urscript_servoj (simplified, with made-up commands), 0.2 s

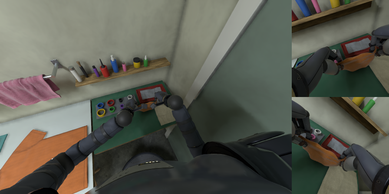R joints -4 11 -10 126 6 -76 13, 464 -173 85, 13 8 -99, 99 6 13, 0, tips 8 47 122, 18 51 124, 7 45 62, -10 43 56, -22 42 50. L joints 25 19 -63 115 -6 -76 83, 456 -41 85, 16 -39 -91, -99 -13 -12, 0, tips 13 -42 123, 17 -54 125, 7 -45 63, -10 -43 55, -22 -42 51. Torso joints 730. Base. Camera 122 -17 652, 58 -14 -81, -23 -97 0
right: servoj([-0.0649, 0.1951, -0.1677, 2.2018, 0.1057, -1.3190, 0.2348])
right: rq_move(255)
right: set_thumb([0.008, 0.047, 0.122])
right: set_index([0.018, 0.051, 0.124])
right: set_middle([0.007, 0.045, 0.062])
right: set_ring([-0.010, 0.043, 0.056])
right: set_little([-0.022, 0.042, 0.050])
left: servoj([0.4301, 0.3320, -1.0940, 2.0134, -0.1050, -1.3237, 1.4571])
left: rq_move(255)
left: set_thumb([0.013, -0.042, 0.123])
left: set_index([0.017, -0.054, 0.125])
left: set_middle([0.007, -0.045, 0.063])
left: set_ring([-0.010, -0.043, 0.055])
left: set_little([-0.022, -0.042, 0.051])
set_torso([0.730])
set_base([0.000, 0.000, 0.0000])

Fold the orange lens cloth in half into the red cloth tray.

right: servoj([-0.0547, 0.2142, -0.1419, 2.1867, 0.1293, -1.3170, 0.2264])
right: set_thumb([0.019, 0.074, 0.107])
right: set_index([0.023, 0.024, 0.108])
right: set_middle([0.006, 0.045, 0.063])
right: set_ring([-0.011, 0.044, 0.055])
right: set_little([-0.021, 0.041, 0.050])
left: servoj([0.4425, 0.2946, -1.0971, 1.9773, -0.1106, -1.3275, 1.4527])
left: set_thumb([0.019, -0.072, 0.108])
left: set_index([0.022, -0.024, 0.108])
left: set_ring([-0.010, -0.043, 0.056])
set_base([0.000, 0.000, -0.0003])
